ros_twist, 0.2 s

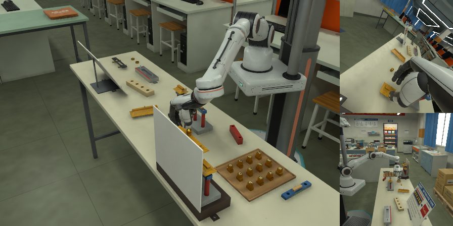R 573 448 64, 2 -6 -100, 35 -93 6, 31, tips 21 40 176, 34 93 178, 9 93 178, -14 57 94, -30 55 84. Base. Camera 789 1483 781, -14 -84 -52, -98 18 -2

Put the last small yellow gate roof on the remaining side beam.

twist: {linear: {x: 0.004, y: 0.003, z: -0.063}, angular: {x: 0.00, y: 0.00, z: 0.00}}
gripper: {position: 0.031}
thumb: {thumb_x: 0.000, thumb_y: 0.000, thumb_z: 0.000}
index: {index_x: 0.000, index_y: 0.000, index_z: 0.000}
middle: {middle_x: 0.000, middle_y: 0.000, middle_z: 0.000}
ring: {ring_x: 0.000, ring_y: 0.000, ring_z: 0.000}
little: {little_x: 0.000, little_y: 0.000, little_z: 0.000}
cmd_vel: {linear: {x: 0.000, y: 0.000}, angular: {z: 0.00}}
